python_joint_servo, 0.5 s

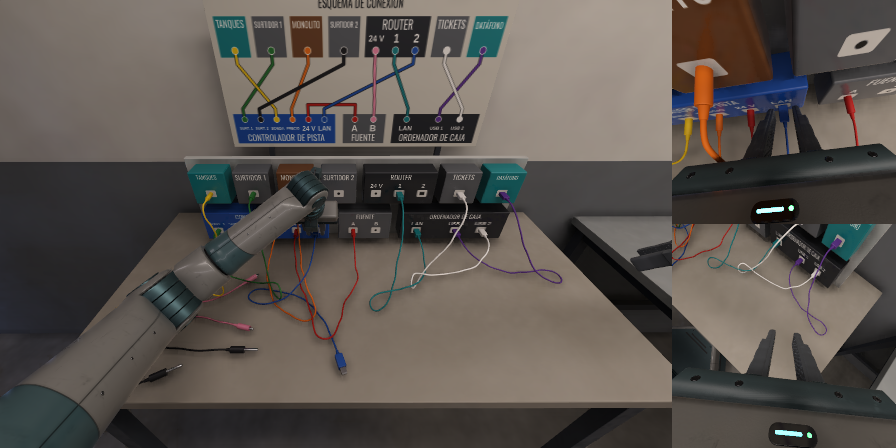R joints 103 96 -86 107 108 -74 -24, 504 -552 245, 47 34 -82, 58 -82 0, 30. L joints 62 12 -54 82 29 -91 49, 807 59 76, 56 0 -83, 0 -100 0, 30. Torso joints 645. Base. Head 0 36. Camera 140 -2 587, 81 0 -59, 0 -100 0
right.servo_j([1.796, 1.672, -1.502, 1.861, 1.883, -1.296, -0.418])
right.gripper.move(0.030)
left.servo_j([1.088, 0.212, -0.941, 1.439, 0.515, -1.588, 0.857])
left.gripper.move(0.030)
torso.move(0.645)
base.move(0.000, 0.000, 0.000)
head.move(-0.002, 0.628)

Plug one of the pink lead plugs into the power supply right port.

right.servo_j([1.793, 1.674, -1.506, 1.863, 1.881, -1.289, -0.420])
left.servo_j([1.146, 0.350, -0.853, 1.744, 0.802, -1.800, 0.734])
torso.move(0.648)
